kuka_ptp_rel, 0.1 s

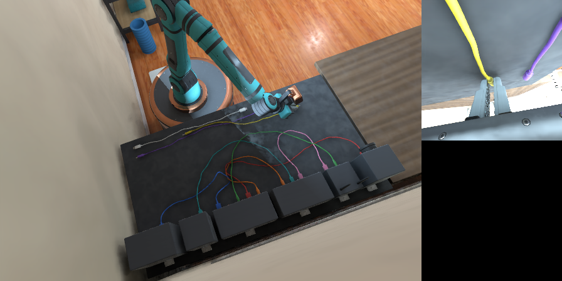R joints -50 5 118 63 51 -103, 371 603 18, -31 70 -65, -92 -40 0, 8. Camera 1003 342 1133, -38 -11 -92, -3 99 -11

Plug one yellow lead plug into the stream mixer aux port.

PTP_REL {A1 0.61, A2 -0.89, A3 -0.69, A4 -0.97, A5 0.10, A6 2.27}
GRIP(0.0)
